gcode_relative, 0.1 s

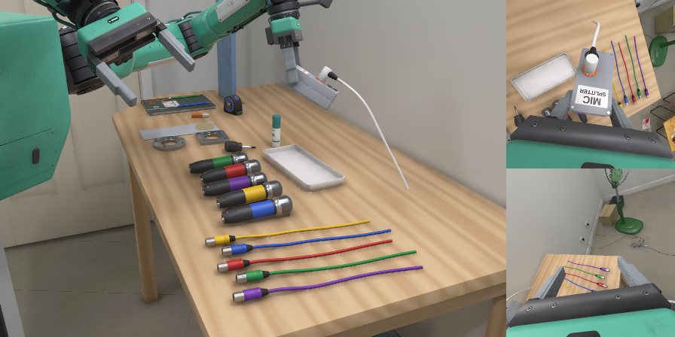R 404 125 366, 81 -2 -58, -25 -92 -31, 100. L 422 540 289, 27 -7 -96, 31 -94 16, 64. Camera 893 -409 535, -48 78 -40, 85 52 0

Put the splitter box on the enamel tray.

T2 G91 G1 X-3.7 Y15.3 Z-8.6 A0.5 B-1.8 C-3.6 S53.8
